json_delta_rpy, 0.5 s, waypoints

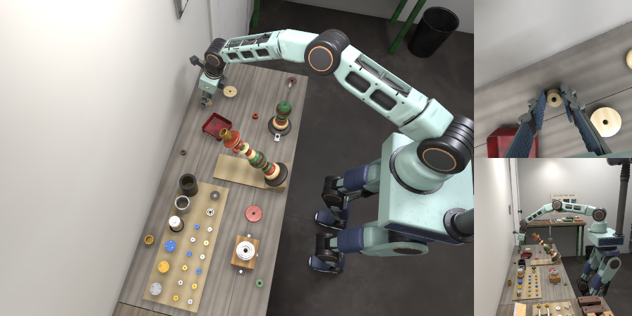R 716 -233 24, 21 -2 -98, -13 -99 0, 30. Base. Camera 443 466 1077, 9 -42 -91, -97 -23 1

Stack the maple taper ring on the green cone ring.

{"arm": {"position": {"x": -104.0, "y": 13.1, "z": 146.5}, "rotation": {"roll": 0.1, "pitch": -0.1, "yaw": 0.1}, "grip": 0.14}, "base": {"forward": 0.0, "left": -0.1, "turn_left": 0.0}}
